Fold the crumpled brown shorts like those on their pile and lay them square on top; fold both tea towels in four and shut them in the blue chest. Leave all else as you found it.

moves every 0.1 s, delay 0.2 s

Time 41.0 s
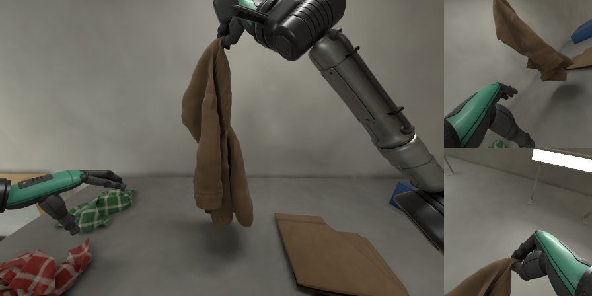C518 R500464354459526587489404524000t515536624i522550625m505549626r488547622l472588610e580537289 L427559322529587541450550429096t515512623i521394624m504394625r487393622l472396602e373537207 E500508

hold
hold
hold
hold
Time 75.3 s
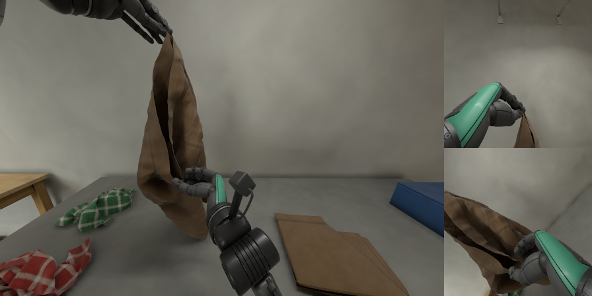C518 R476545330409495542542500591027t515526625i521569625m504567625r487567622l472569609e551611248 L467462352560546565510577437000t513455624i522451625m508448626r488453622l472451609e403532279 E500508

Rt500505500i500496500m500495500r500495500l500495500
Rt500505500m500495500r500495500l500495500
Rt500505500i500496500m500495500r500495500l500495500
Rt500505500i500496500m500495500r500495500l500495500
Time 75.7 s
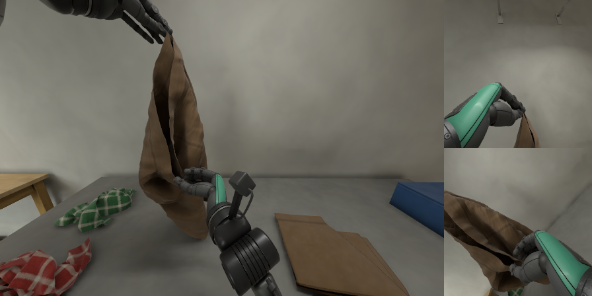C518 R476545330409495542542500591016t515531625i521564625m504561625r487560622l472563609e551611248 L467462352560546565510577437000t513455624i522451625m508448626r488453622l472451609e403532279 E500508

Rt500505500i500496500m500495500r500495500l500494500
Rt500505500i500496500m500495500r500494500l500494500
Rt500505500i500496500m500495500r500494500l501494500
Rt500505500i500496500m500495500r500494500l501494500
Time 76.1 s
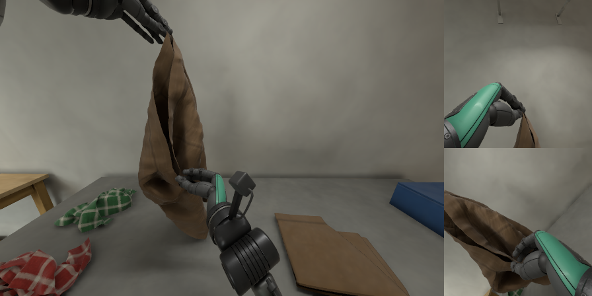C518 R476545330409495542542500591005t515537625i521559625m504555625r487554622l472556609e551611248 L467462352560546565510577437000t513455624i522451625m508448626r488453622l472451609e403532279 E500508

Rt500506500i500496500m500495500
Rt500506500i500496500m500495500
Rt500505499i500495500
Ri500495500
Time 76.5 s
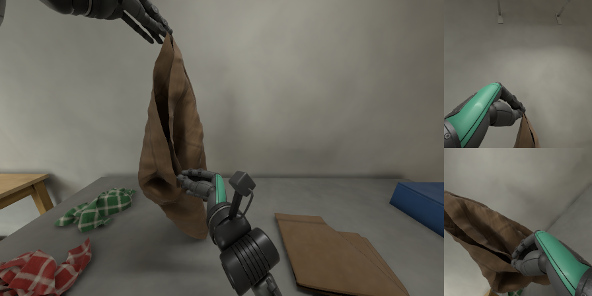C518 R476545330409495542542500591000t515542625i521555625m504549626r487548622l473550609e551611248 L467462352560546565510577437000t513455624i522451625m508448626r488453622l472451609e403532279 E500508

Ri500494499
Rt500505499
Rt501520493i499491496m501495497
Rt503535485i498484493m501491495
